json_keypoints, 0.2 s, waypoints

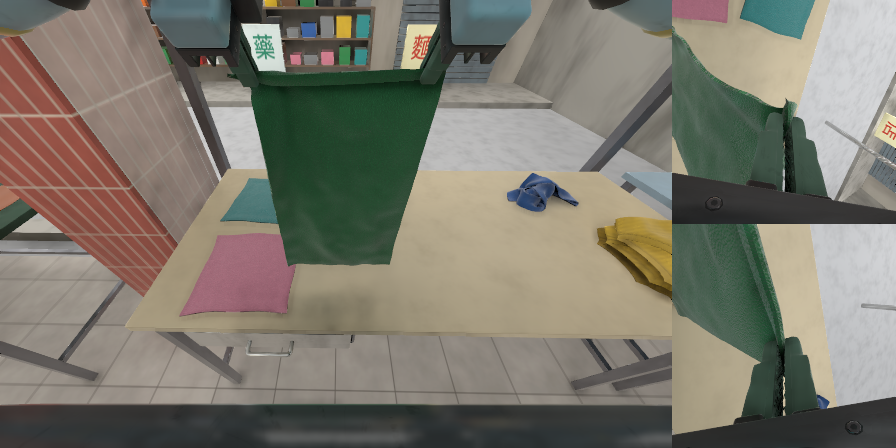R 493 -121 1333, 64 0 -76, 76 0 64, 4. L 490 113 1330, 64 0 -77, 77 -1 64, 4. Base. Head 0 45. Camera 148 0 1398, 71 0 -71, 0 -100 0
{"right": {"points": [415.5, -121.1, 1424.4, 483.6, -121.1, 1324.9, 502.1, -121.2, 1340.4]}, "left": {"points": [413.9, 113.3, 1422.2, 499.7, 112.6, 1337.5, 481.0, 112.8, 1322.0]}, "base": [0.0, 0.0, 0.000], "head": [0.000, 0.785]}

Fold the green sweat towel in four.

{"right": {"points": [415.5, -121.1, 1424.4, 485.3, -121.3, 1326.3, 500.6, -121.3, 1339.2]}, "left": {"points": [413.7, 114.0, 1422.1, 498.6, 113.6, 1336.6, 482.0, 113.7, 1322.8]}, "base": [0.0, -0.1, 0.000], "head": [0.000, 0.786]}
